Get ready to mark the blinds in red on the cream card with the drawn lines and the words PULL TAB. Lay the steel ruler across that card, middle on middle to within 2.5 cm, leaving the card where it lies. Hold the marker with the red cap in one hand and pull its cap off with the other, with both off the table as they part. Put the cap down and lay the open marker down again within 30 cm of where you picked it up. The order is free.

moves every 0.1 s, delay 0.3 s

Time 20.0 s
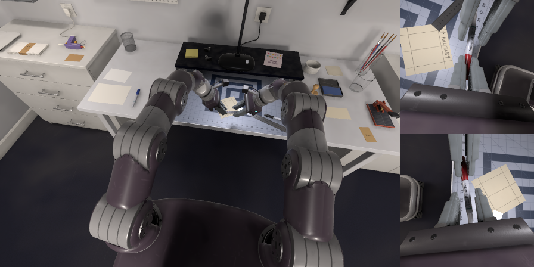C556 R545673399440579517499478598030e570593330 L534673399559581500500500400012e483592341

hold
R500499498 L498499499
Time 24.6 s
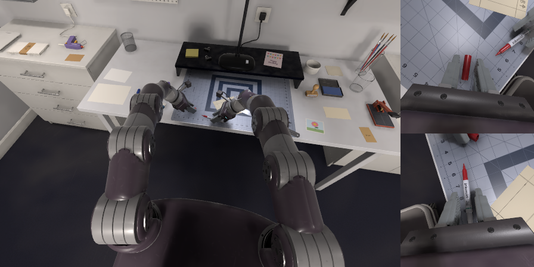C556 R521692404444581520534500594030e555610333 L495693420554581524540500408030e463610347

R528475493500503500500 L530477498500495500500
R544488490499505500496 L545491497500493500500
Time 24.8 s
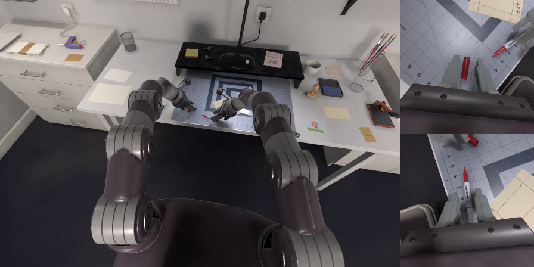C556 R521687404444581520534500594030e555606333 L495687420554581524540500409030e463606346

R552497489499506500500 L553500497500492501500
R553500488500506499497 L554502497500491501503
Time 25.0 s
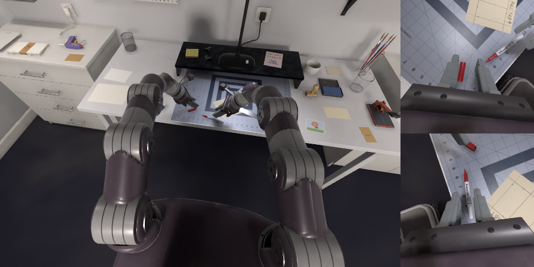C556 R525680403445581521536499593026e557598332 L499681420553581526543501410033e466599346

R553501488500506499500 L553503496500491500500
R553501488500506499496 L549503496500492500500
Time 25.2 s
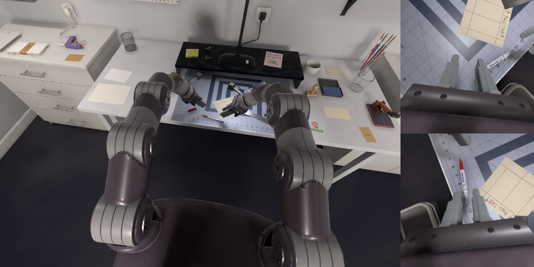C556 R535679401446581523540500592022e561594331 L510680420551581528548500412033e471597345

R553502488499506499500 L539503497500494500500
R552502488499506499497 L526502498501495500500
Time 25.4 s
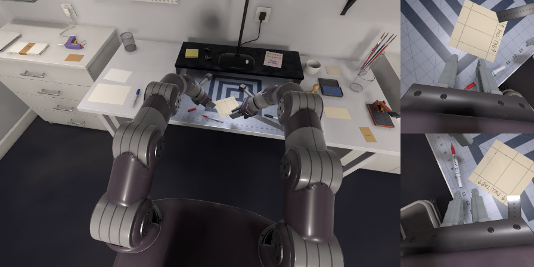C556 R546679399447581526544500590019e567591329 L521681419549581531554500416036e478596344

R552502488499507499500 L513500499
R552501488500507499497
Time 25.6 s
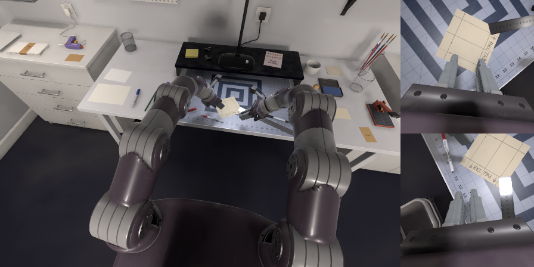C556 R558679397449581528548500588015e573590328 L532682419547582534558500419036e485598343

R552501488500506499500
R552501488499506499500
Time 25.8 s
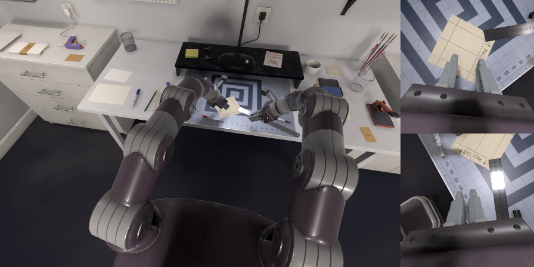C556 R569680394450581530552500585012e579590326 L536682419546582535561500421036e489599342

R552501488499507499500
R552501489500507499492
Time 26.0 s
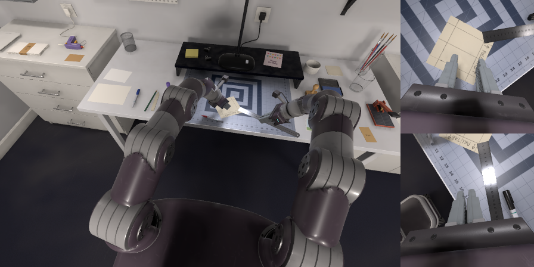C556 R581680392452582533556500583008e585590324 L537682419546581536561500421036e490599342

R551502489500506499500
R549501489500506499500
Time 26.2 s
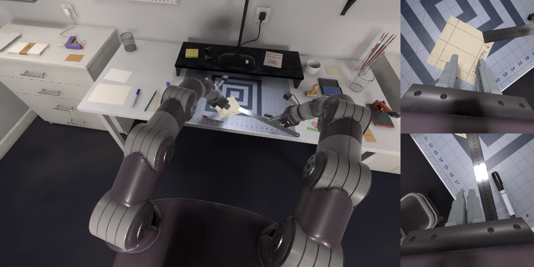C556 R592681390454582534560500580008e591591322 L537682419546581536561500421036e490599342

R538500491500505499500
R524500494500503499500
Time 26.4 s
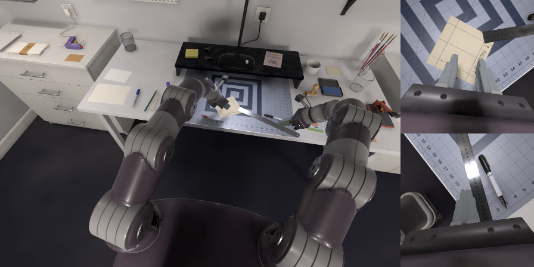C556 R604681388456582536564500577000e597593319 L537682419546581536561500421036e489599342

R511500497
hold
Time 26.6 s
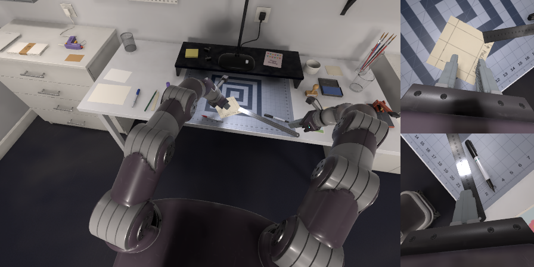C556 R614682385458582538567500574000e602597317 L536682419546581536561500421036e489599342

R499498500500501500500
hold
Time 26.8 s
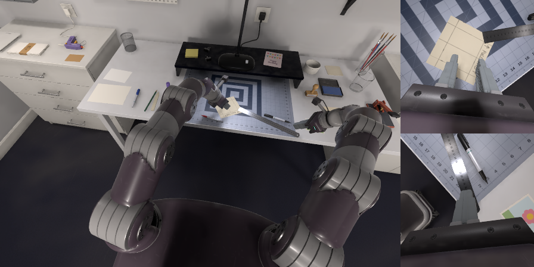C556 R618682385458582539568500573000e605599315 L536682419546581536561501421036e489599342

hold
hold
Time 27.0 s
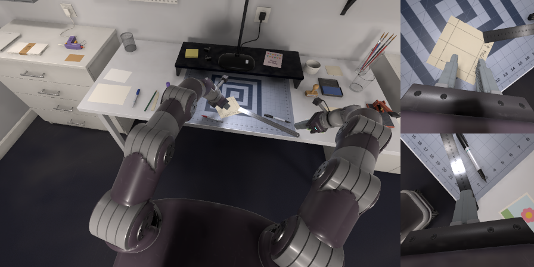C556 R619682384459583538568500573000e605599315 L536682419546581536561500421036e489599342

hold
L498499499
R497498500 L497499499
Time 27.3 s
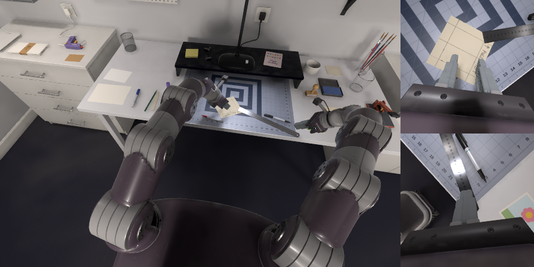C556 R619682385459582539569500573000e605599315 L536682419546581536561500421036e489599342

hold
hold
hold
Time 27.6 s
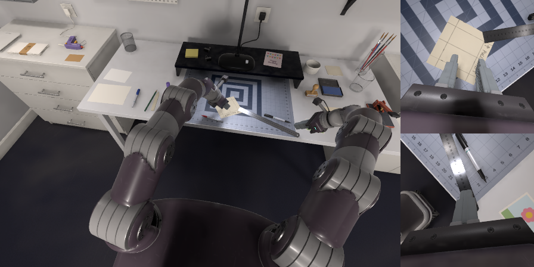C556 R618682385459582539569500573000e605599315 L536682419546581536561500421036e489599342

R498507499 L500506500
R497516500 L501513501
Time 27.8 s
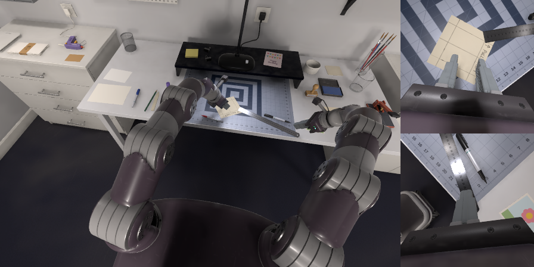C556 R618682385459582539569500573000e605599315 L536682419546581536561500421036e489599342

R497522501 L502519501
R497522501 L502521501
R496516500 L501517500
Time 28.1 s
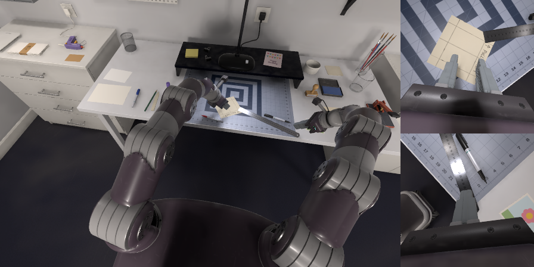C556 R618683385459582539569500573000e605600316 L536683419546581536561500421036e489600343

R494508501 L499511499
R486503505
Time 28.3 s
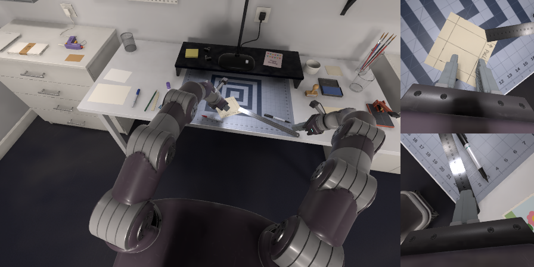C556 R618687385459582539569500573000e605604316 L537686420546581536561500421036e490604343

R475501510 L498502498
R467501514
